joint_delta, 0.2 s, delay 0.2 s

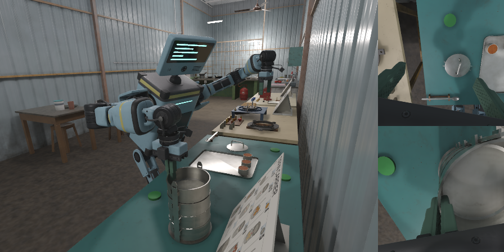R joints 130 65 -99 85 96 -94 -79, 526 -466 179, 1 0 -100, 99 14 1, 3. L joints 148 55 -95 82 -74 114 -149, 499 390 365, -1 0 -100, 0 -100 0, 110. Torso joints 414. Base. Camera 986 -897 534, -63 72 -28, 76 65 -3

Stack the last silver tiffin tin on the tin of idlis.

R496503498502501508501497 L499500500501500499500500 B500500500
